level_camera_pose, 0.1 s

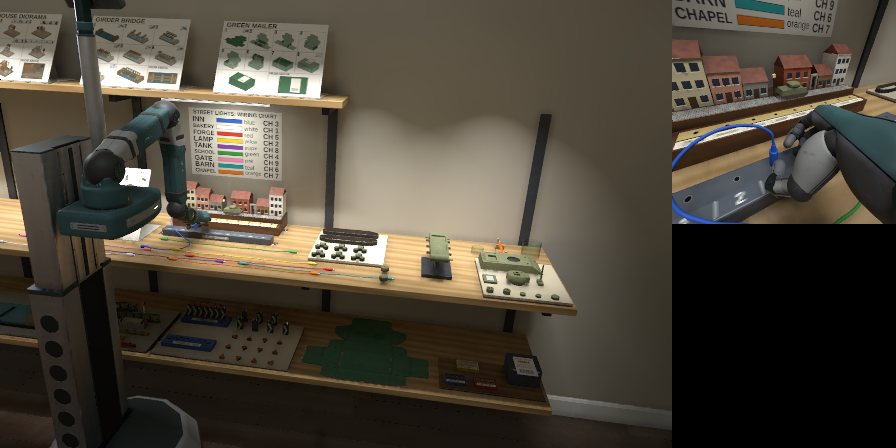R -553 780 2016, -32 77 56, 82 -7 57, 12, tips 18 28 106, 18 66 108, 6 43 73. Base. Camera 822, 1 35 94, 100 -4 0
R362695754468577556582493557012t500500500i500500500m500500500 B500500500

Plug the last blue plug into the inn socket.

R363687752468577556582493556012t501500500m500500501
